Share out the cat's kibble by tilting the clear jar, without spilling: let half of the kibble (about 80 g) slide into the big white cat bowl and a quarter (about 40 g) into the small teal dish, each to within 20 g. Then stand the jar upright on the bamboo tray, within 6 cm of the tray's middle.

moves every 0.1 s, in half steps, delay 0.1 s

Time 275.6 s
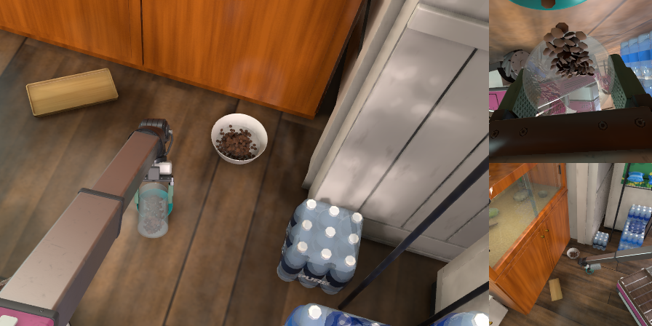C558 R483840419506563423600500507079e477795437

R499498510
R503494480
R502492472
hold
hold
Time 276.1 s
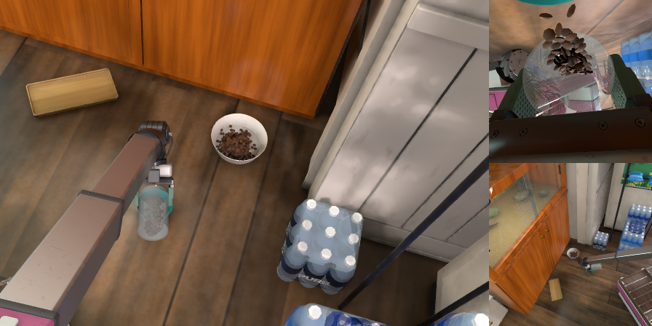C558 R483840418506563423600500507079e477795436

hold
hold
hold
hold
hold
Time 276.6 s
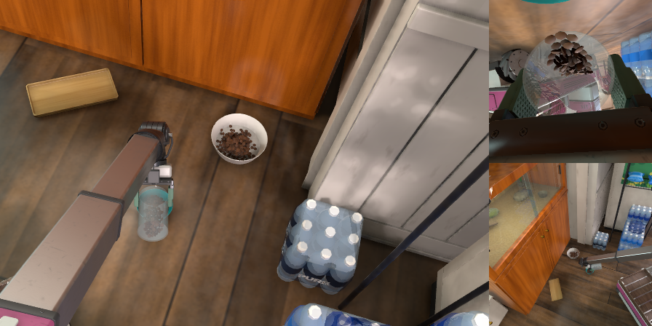C558 R483840418506563423600500507079e477795436

hold
hold
hold
R500494498504500500500
R498492498510498501500
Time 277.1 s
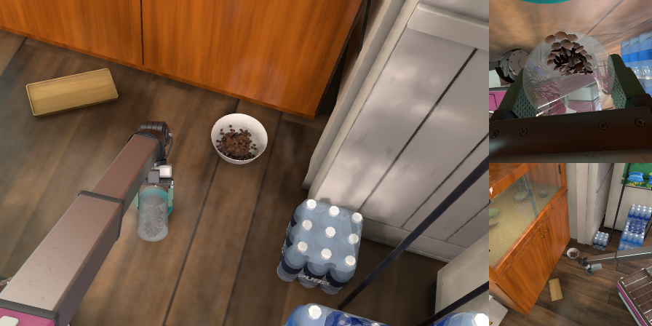C558 R483840418506563423600500507079e477794436

R498490496520498503500
R496488498530500502500
R494488498536500503500
R488488505538498503500
R478488522538496503500
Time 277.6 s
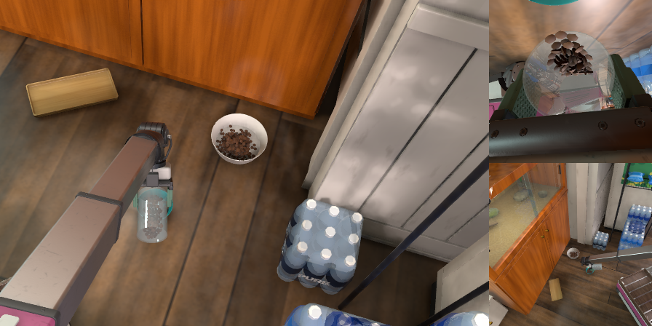C558 R482838418505579440600500508079e476784426

R465488543538494505500
R451490564538492505500
R442490579538490505500
R438488587536488505500
R437488591537488507500
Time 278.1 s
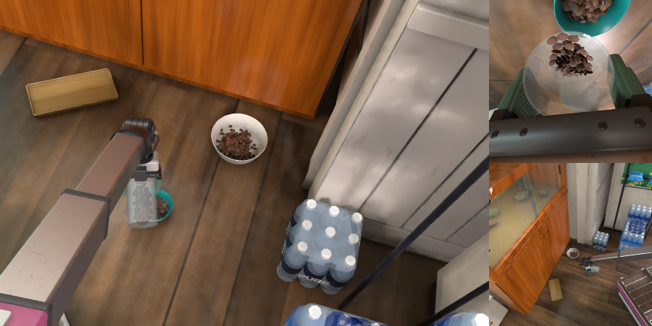C558 R471836433505595470599500515079e465775427

R437490591537490507500
R437492591537490509500
R437494593537488509500
R439494595537488509500
R437492595537488511500
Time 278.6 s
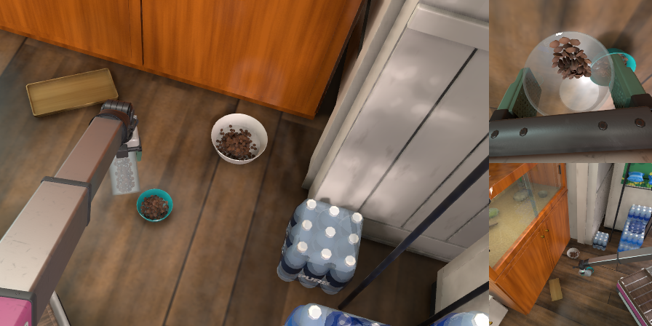C558 R456834456499600503597500525079e453772434

R437492595537490511500
R437492597537490511500
R437492599537488513500
R435492599535488513500
R437494599535488513500
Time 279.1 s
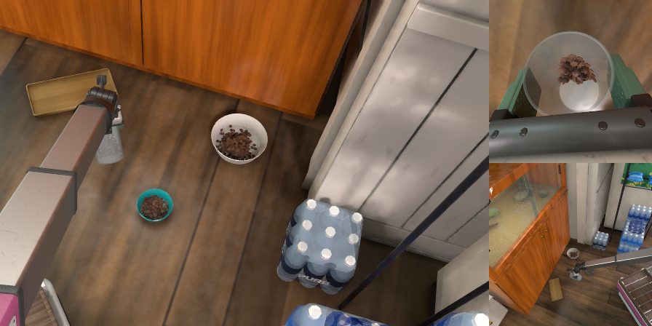C558 R440833481488593534594500534079e444775444

R437496599535490515500
R437496599535490515500
R435496597533488516500
R437498597533488516500
R437502597531488518500
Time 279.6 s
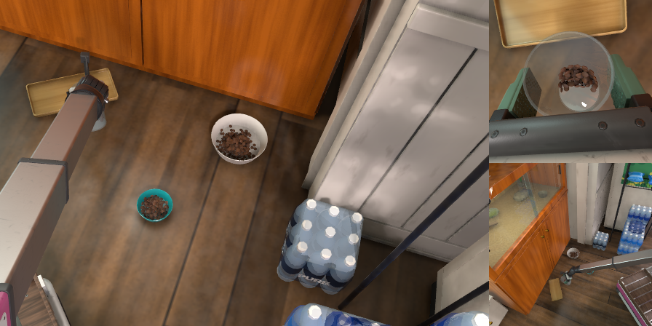C558 R423832506473577558590500543079e437782458

R439506597531490518500
R442510589529490516500
R451518574525492514500
R468526551517494509500
R482532527508496505500
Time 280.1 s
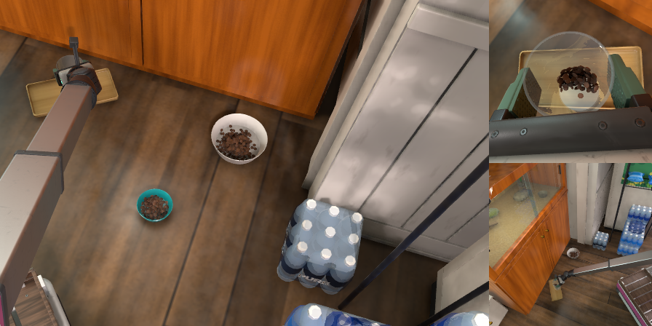C558 R410835528459557572587500550079e431796472

R493528511
R498522502
R500514500
R500508500
hold
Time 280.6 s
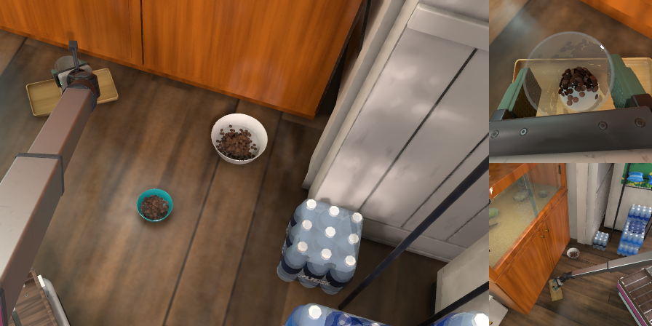C558 R408841530457554572586500551079e430801474

hold
hold
hold
hold
hold
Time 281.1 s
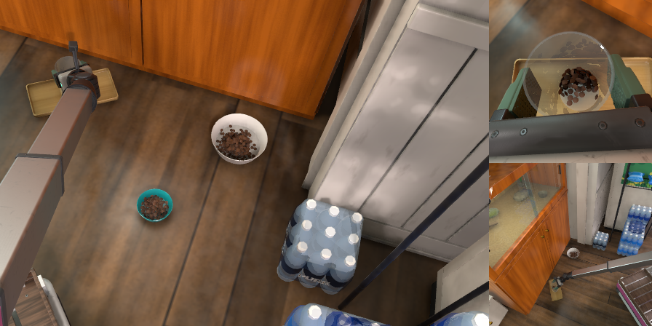C558 R408842530457554572586500551079e430801474

hold
hold
hold
hold
hold
